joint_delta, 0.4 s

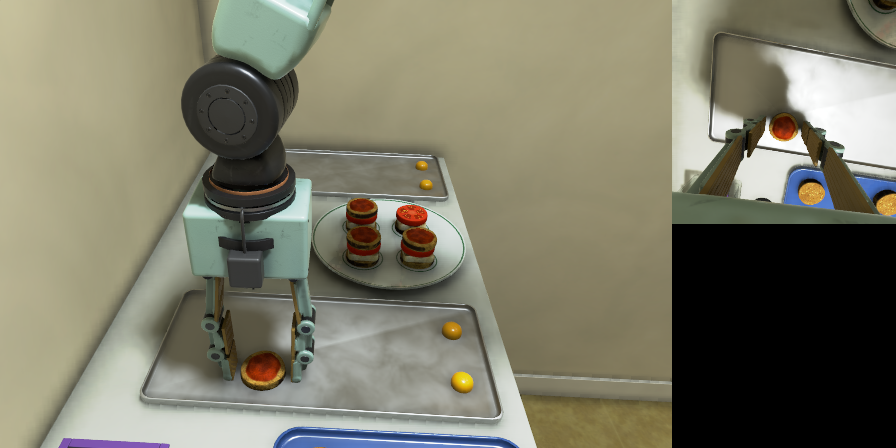R joints 7 41 115 0 24 82, 715 -88 30, 0 0 -100, -100 -3 0, 72. Torso joints 150. Camera 621 340 521, 2 -83 -55, -100 -4 3

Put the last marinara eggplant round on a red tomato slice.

R500500500500500500481
